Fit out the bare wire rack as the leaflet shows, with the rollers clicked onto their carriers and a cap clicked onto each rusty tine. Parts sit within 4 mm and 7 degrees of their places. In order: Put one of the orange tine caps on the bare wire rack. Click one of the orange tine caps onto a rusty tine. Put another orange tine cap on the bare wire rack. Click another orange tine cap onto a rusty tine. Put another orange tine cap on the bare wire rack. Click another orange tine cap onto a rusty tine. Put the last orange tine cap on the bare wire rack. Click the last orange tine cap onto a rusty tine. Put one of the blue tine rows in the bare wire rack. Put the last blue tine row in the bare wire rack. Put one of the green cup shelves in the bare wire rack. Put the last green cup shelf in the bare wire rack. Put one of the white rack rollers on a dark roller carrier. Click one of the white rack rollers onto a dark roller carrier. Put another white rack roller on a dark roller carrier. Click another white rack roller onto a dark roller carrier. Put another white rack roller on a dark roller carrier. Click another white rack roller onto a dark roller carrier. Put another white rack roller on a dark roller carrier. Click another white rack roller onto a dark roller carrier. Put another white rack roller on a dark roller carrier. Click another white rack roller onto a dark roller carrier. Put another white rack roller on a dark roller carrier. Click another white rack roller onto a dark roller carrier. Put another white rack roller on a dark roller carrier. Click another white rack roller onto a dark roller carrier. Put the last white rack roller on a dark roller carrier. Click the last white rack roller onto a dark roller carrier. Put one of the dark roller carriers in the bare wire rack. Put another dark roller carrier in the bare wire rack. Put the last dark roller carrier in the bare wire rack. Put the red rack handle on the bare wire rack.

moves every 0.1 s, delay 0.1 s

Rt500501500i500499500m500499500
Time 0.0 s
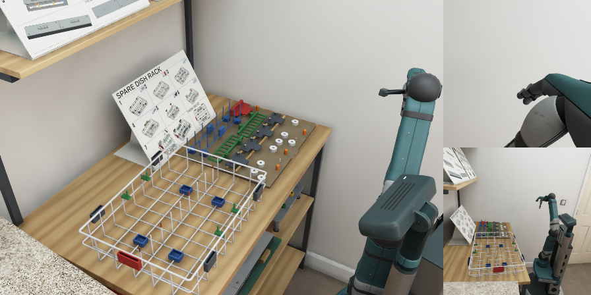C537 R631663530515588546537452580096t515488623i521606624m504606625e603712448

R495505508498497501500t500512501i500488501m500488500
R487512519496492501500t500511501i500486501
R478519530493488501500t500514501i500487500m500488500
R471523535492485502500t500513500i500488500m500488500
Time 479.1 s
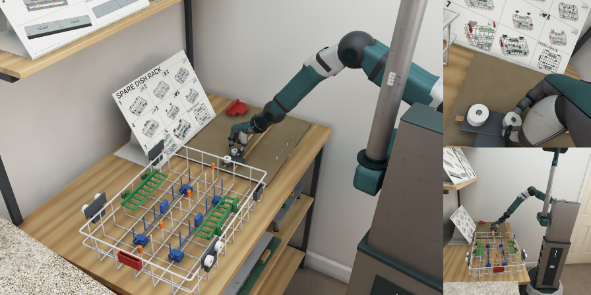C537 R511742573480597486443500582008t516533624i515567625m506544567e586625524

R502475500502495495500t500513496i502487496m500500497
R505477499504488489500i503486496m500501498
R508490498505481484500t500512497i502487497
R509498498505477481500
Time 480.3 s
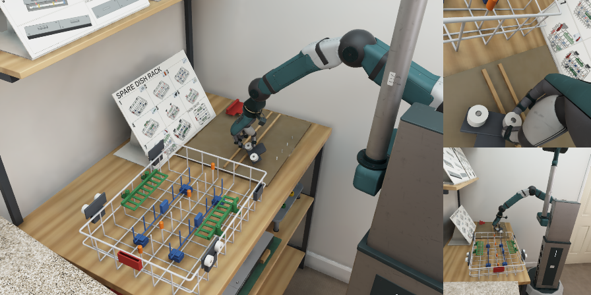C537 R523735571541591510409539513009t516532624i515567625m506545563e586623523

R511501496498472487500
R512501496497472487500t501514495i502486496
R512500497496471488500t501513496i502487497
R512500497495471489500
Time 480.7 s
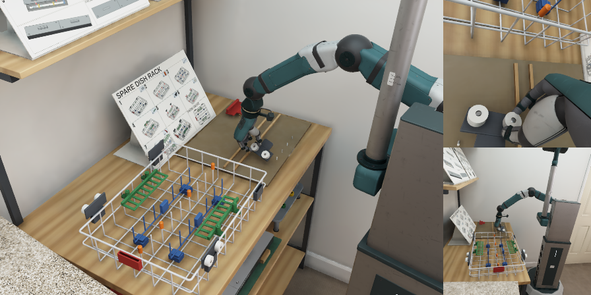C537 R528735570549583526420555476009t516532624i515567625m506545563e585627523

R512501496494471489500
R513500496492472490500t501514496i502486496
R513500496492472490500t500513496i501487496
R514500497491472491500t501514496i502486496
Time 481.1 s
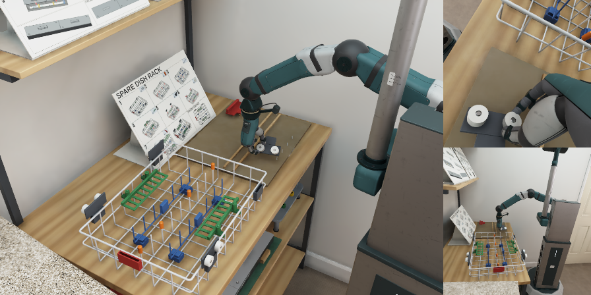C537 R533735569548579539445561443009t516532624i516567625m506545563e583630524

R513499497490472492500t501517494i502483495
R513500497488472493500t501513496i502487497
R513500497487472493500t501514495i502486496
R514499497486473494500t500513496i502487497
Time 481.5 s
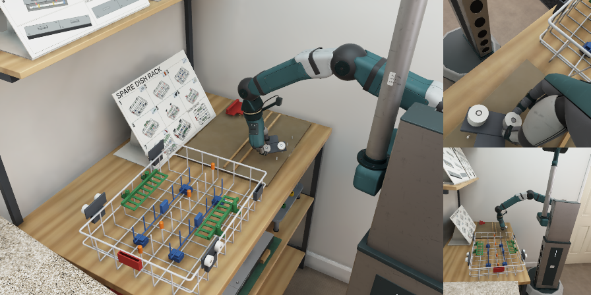C537 R538735568539581544481554418009t516532624i515567625m506545563e583634525

R514499497485473495500t500514496i502485496
R514499497484473496500t501517495i503483495
R513499497483474497500t501520493i503480493
R513499497482475498500t502522492i503477493
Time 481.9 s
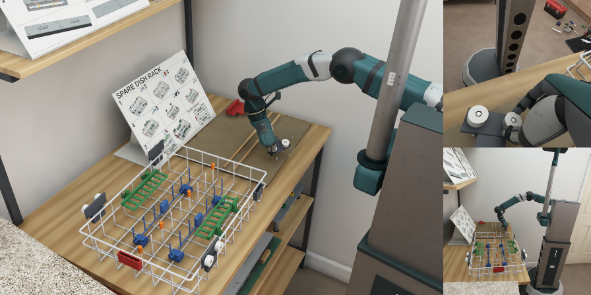C537 R543735567527588539518535408008t515533624i516567625m506545563e583637526

R513499498481476498500t503525490i504475491
R513499498480477499500t503527489i505473490
R512501498481479500500
R509507498484484500500
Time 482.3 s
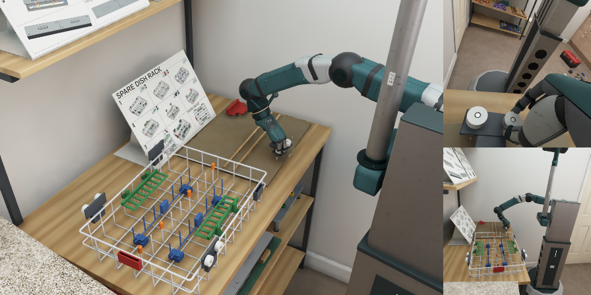C537 R549735566518596521549510414008t515533624i518567626m506545563e584641529

R506512498489489500500t503524491i501475491
R503510498494494500500t503516494i499483494m500500499
R501504499t503512496i498487496
hold
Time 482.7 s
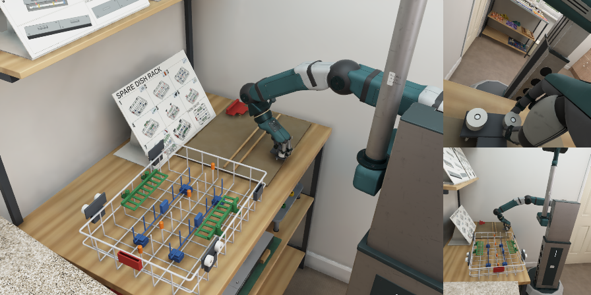C537 R551739565516598510561498421008t515532624i516567625m506545562e584648530

Ri501488497
hold
hold
hold
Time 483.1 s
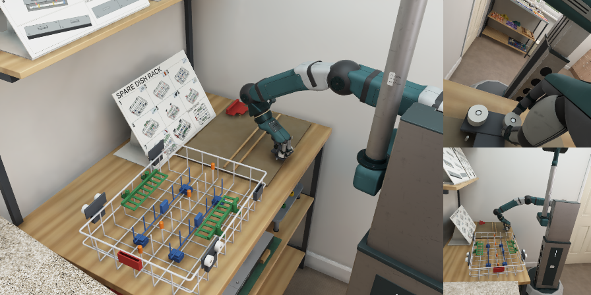C537 R551739565516598510561498421009t516532624i515567625m506545562e584648530

R500500499
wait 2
R500499500
hold
R501500500499499501500
R503500500498497502500
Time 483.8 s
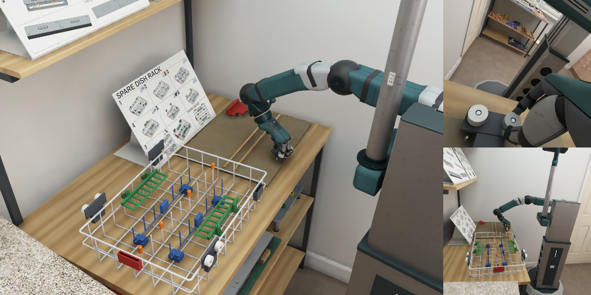C537 R550739565516598510561498421009t516532624i515567625m506545562e584648530

R505500501498496503500
R506500501498496503500
R505503500498497503500
R503508500t500513496m500500501
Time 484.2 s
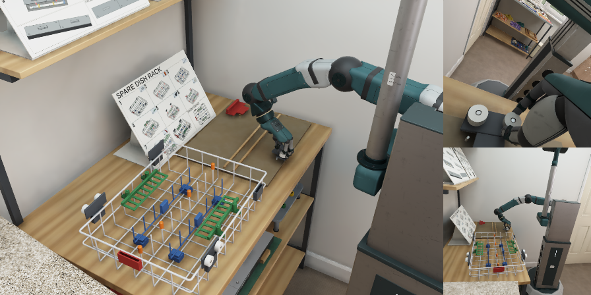C537 R552739565511599508564499423009t516532624i515567625m506545562e585645531

R500511501
R498512501
R497509501
hold
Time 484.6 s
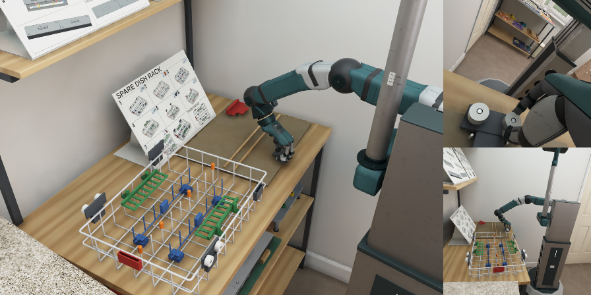C537 R552743566510599507565498424009t516532624i515567625m506545563e585648531

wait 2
R500500500t500510498i502490498
Rt500503499i501497499
Rt500499500i500501500
Rt500497500i500503500
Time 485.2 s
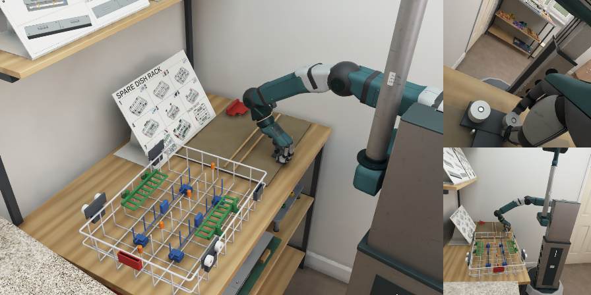C537 R552744566510599507565499424010t516531624i515568625m506545563e584649531

Rt500495500i500505500
Rt499491500i500505500m500499505
Rt499490500i500502500m500499506
Rt499491500i500499500m500500506
Rt499494500m500500506
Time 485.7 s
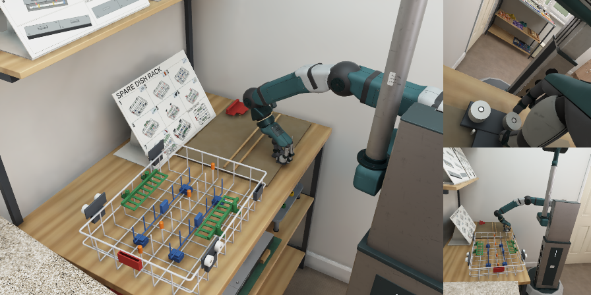C537 R552744566510599507565499424020t516523624i515573625m506544567e584649531

Rm500500505
Rt499499500m500500502
Rm500500502
Rt500501500
R500498500t500502500
R502488498503502501500t500503500
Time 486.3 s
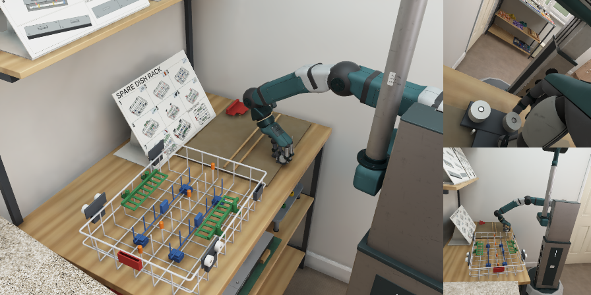C537 R552744566510599507565499424024t515518624i515572625m506544573e584649531

R505479496507506502500t500503500
R510482492514512503500
R513493489519517505500
R514499487521520507500
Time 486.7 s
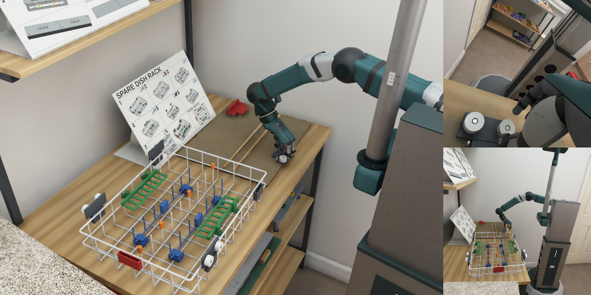C537 R553738565509598517559508420021t515521624i515572625m506544574e586636530

R514500487520522509500
R515500488519522510500
R515500489517523511500
R515500489516524511500
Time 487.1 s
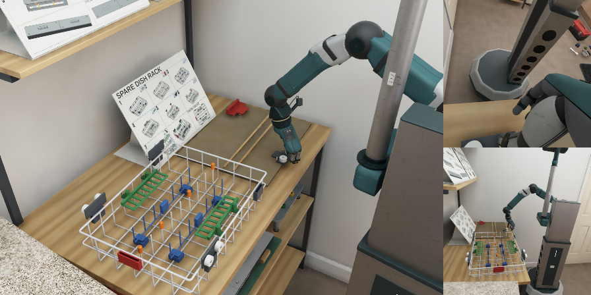C537 R559738560506590542530539413021t515522624i515572625m506544574e591616524

R514501489515524512500
R513501490513524514500
R513500490512524515500
R513500489511524516500
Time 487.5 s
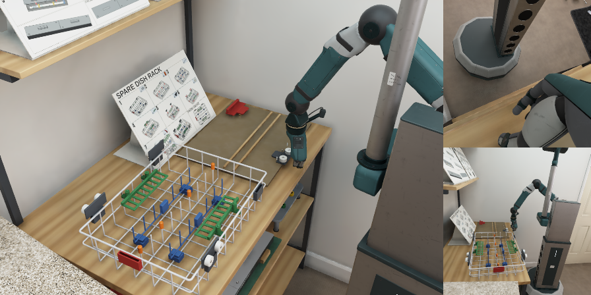C537 R564738556509581558492559420021t515522624i515572625m506544574e596605519

R513500489510524517500
R512501490508524518500
R510501491507523518500
R507501493506523519500
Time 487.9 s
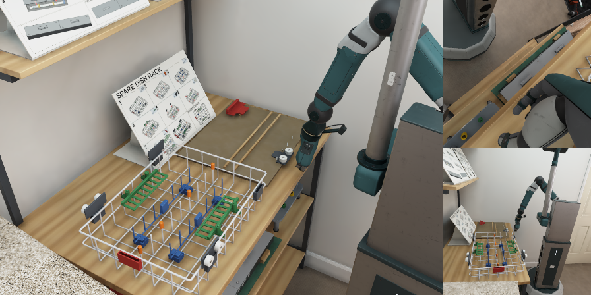C537 R570738553512574566452562438021t515522624i515572625m506544574e600599516

R504500497505522520500
R501501501504522521500
R498502504503521521500
R496502506502519520500
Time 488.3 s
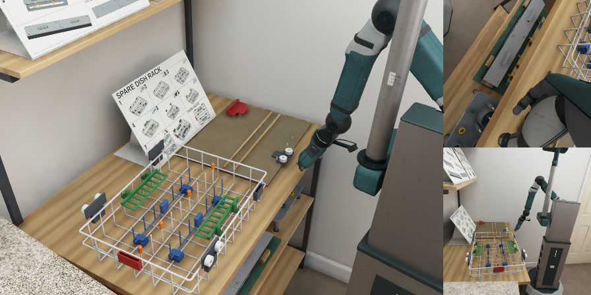C537 R572738551513573567423550460021t515522624i515572625m506544574e601598517

R494501508501516518500
R495502508501514517500
R495502508501512516500
R495502507500511515500
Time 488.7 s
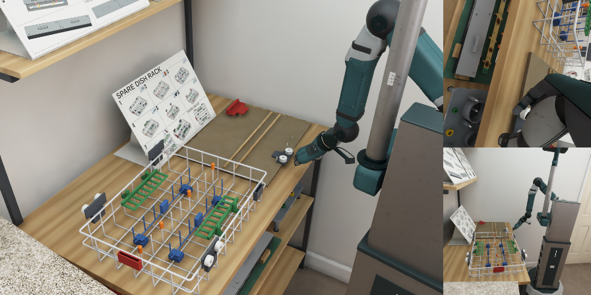C537 R570739554510575565404524486021t515522624i515572625m506544574e599602520

R494501507500511515500
R495501508500511516500
R496502508500510517500
R495502508500510517500
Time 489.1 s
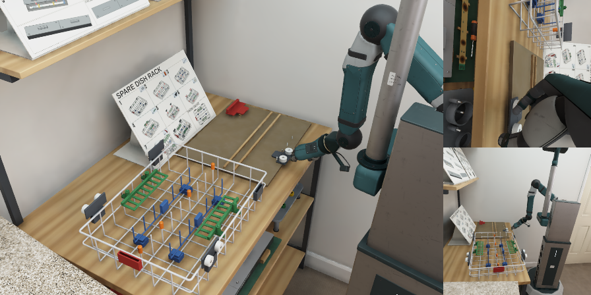C537 R568740557503577563400503502021t515522624i515572625m506544574e597608524

R495502507499509517500
R496502507499509517500
R496502508499508517500
R496502508499508517500
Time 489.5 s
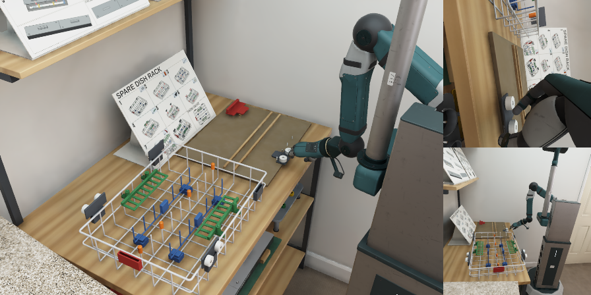C537 R565741560493578563404479516021t515522624i515572625m506544574e595615528

R496502508499507518500
R496502508499507518500
R496502508499506518500
R496502507499506519500
